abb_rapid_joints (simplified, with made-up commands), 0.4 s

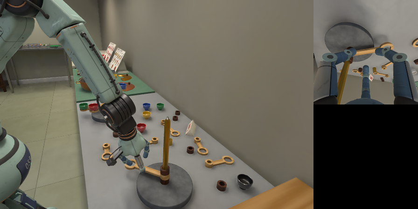R joints 31 37 109 44 26 -158, 464 -213 131, 27 14 -95, 1 99 15, 53, tips 0 -35 146, 30 17 147, -30 18 146. Torso joints 301. Base. Camera 291 -719 595, 39 83 -40, 91 -42 2
MoveAbsJ [31.0,36.5,108.8,44.4,26.3,-158.2], v10, fine, tool0;
g_MoveTo 53.1;
Set_thumb [0.0,-34.5,146.4];
Set_index [30.1,17.1,146.6];
Set_middle [-29.7,17.6,146.5];
Set_torso [300.6];
Set_base [0.0,0.0,0.0];

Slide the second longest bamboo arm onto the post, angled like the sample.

MoveAbsJ [23.2,36.9,106.4,26.8,26.8,-169.1], v200, fine, tool0;
Set_thumb [0.0,-35.1,146.3];
Set_index [30.3,17.4,146.7];
Set_middle [-29.4,17.8,146.5];
Set_base [-0.1,0.2,0.0];
